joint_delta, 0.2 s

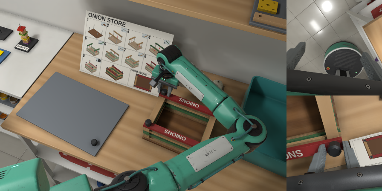R joints 60 87 -55 104 -90 96 -112, 471 -560 129, -1 0 -100, 78 62 0, 33. L joints 100 42 -89 88 97 -98 47, 646 251 212, 0 0 -100, 0 -100 0, 110. Torso joints 614. Base. Camera -114 -180 1060, 52 -25 -81, -40 -91 2

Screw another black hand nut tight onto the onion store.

R493499508497503501218500 B500500500
